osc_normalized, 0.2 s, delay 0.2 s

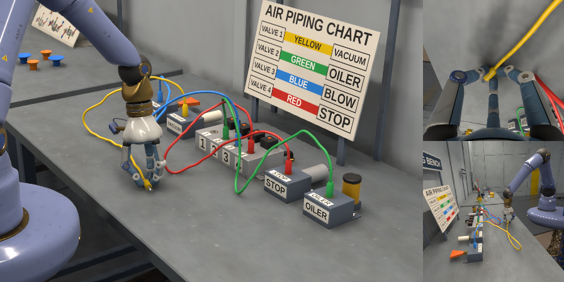R 382 242 17, 7 -21 -97, 98 22 2, 16, tips 0 -17 148, 12 8 146, -14 8 147. Base. Camera 272 -1147 714, 17 90 -40, 98 -18 1

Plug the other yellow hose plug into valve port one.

[-0.001, 0.000, -0.002, 0.000, 0.000, 0.000, 0.62, 0.000, 0.112, -0.087, -0.127, -0.070, -0.140, 0.121, -0.070, -0.138, 0.000, 0.000, 0.000]
